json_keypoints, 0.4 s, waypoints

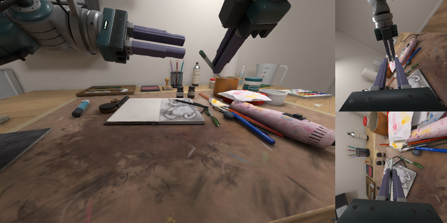R 487 125 150, 56 44 -71, -50 -51 -71, 7. L 396 184 187, 67 -73 -12, -52 -35 -78, 20. Head 35 24. Camera 175 54 160, 75 53 -41, 58 -82 0
{"right": {"points": [420.5, 72.9, 235.1, 494.2, 132.2, 160.0, 480.7, 118.4, 140.9]}, "left": {"points": [315.6, 271.6, 201.2, 385.7, 176.8, 171.3, 406.3, 190.6, 202.4]}, "head": [0.615, 0.420]}

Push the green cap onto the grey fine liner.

{"right": {"points": [426.9, 69.9, 224.3, 497.9, 129.2, 147.3, 490.8, 116.5, 133.6]}, "left": {"points": [303.2, 298.9, 191.2, 388.9, 217.8, 161.7, 409.2, 239.4, 188.3]}, "head": [0.615, 0.422]}
